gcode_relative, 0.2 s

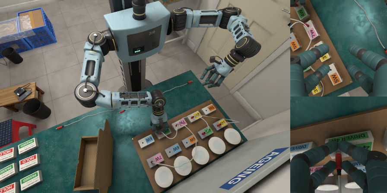R 533 -106 55, 43 -7 -90, 23 97 3, 0, tips 19 -8 130, 19 7 130, -19 12 131, -19 -11 131. L 451 196 231, -4 -46 -88, -85 48 -22, 28, tips 19 22 131, 19 -22 131, -19 -22 131, -19 22 131. Base. Camera 666 -276 816, -41 22 -88, 44 90 2

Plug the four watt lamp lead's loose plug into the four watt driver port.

T1 G91 G1 X1.8 Y-0.3 Z14.8 A-0.3 B3.3 C-1.0 S13.6
T1 M100 (thumb) 0.0 -6.0 0.6
T1 M100 (index) 0.0 7.5 0.4
T1 M100 (middle) 0.0 8.2 1.9
T1 M100 (ring) 0.0 -7.4 1.8
T2 G91 G1 X0.4 Y-0.2 Z-0.1 A0.0 B0.0 C0.0 S27.9
